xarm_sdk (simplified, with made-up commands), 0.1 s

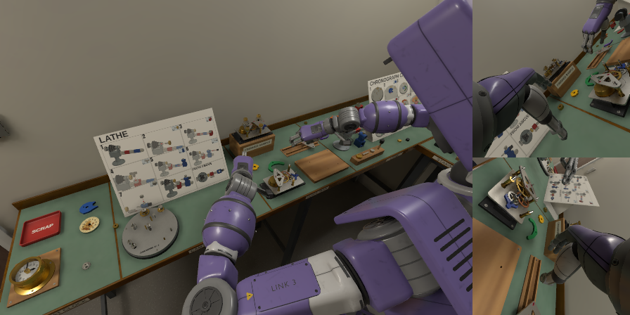R 599 -117 94, 52 -10 -85, 30 95 7, 56, tips 15 11 124, 24 82 126, 6 82 125, -10 40 66. L 527 205 117, 42 -19 -89, -75 48 -45, 96, tips 15 12 123, 24 -105 124, 6 -106 125, -10 -40 66. Base. Camera 31 498 713, 66 -34 -67, -46 -89 0
right.set_servo_cartesian([599.2, -117.5, 94.0, 175.0, 31.9, 160.0])
right.set_gripper_position(498)
right.move_thumb(14.9, 11.0, 124.2)
right.move_index(24.0, 82.2, 125.6)
right.move_middle(6.4, 82.4, 125.4)
right.move_ring(-9.7, 40.2, 65.9)
left.set_servo_cartesian([526.5, 204.6, 117.2, -153.0, 3.5, -121.1])
left.set_gripper_position(850)
left.move_thumb(15.1, 12.3, 123.0)
left.move_index(23.9, -105.4, 124.3)
left.move_middle(6.1, -106.2, 125.3)
left.move_ring(-9.8, -39.9, 65.9)
base.move(0.0, 0.0, 0.0)

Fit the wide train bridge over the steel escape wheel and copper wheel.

right.set_servo_cartesian([626.5, -166.2, 94.8, 175.3, 30.8, 163.2])
right.set_gripper_position(501)
right.move_thumb(14.7, 10.7, 124.2)
right.move_index(24.0, 82.3, 125.6)
right.move_middle(6.4, 82.5, 125.5)
right.move_ring(-9.7, 40.2, 65.2)
left.set_servo_cartesian([526.6, 204.6, 117.2, -153.0, 3.6, -121.1])
left.move_thumb(15.0, 12.0, 123.1)
left.move_index(23.5, -105.6, 124.3)
left.move_middle(5.5, -106.2, 125.3)
left.move_ring(-9.8, -39.9, 65.8)
base.move(0.0, 0.1, 0.0)
